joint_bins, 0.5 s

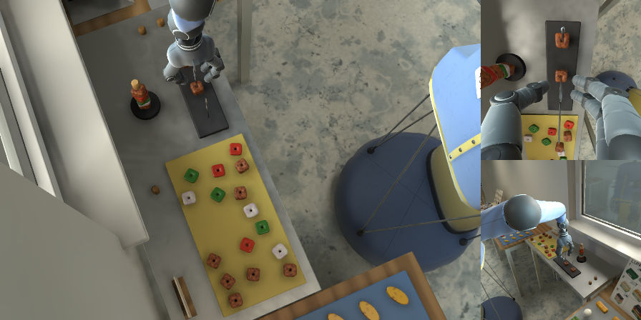R joints 116 41 -124 109 -69 12 -37, 741 -269 109, 1 -1 -100, -98 -19 -1, 39, tips 0 -32 177, 15 30 178, -15 30 178. Torso joints 624. Base. Camera 717 325 1342, -4 -28 -96, -99 15 0

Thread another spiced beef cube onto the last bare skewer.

140 117 138 131 121 144 133 66 128 128 128 128 128 128 128 128 128 127 128 128 128
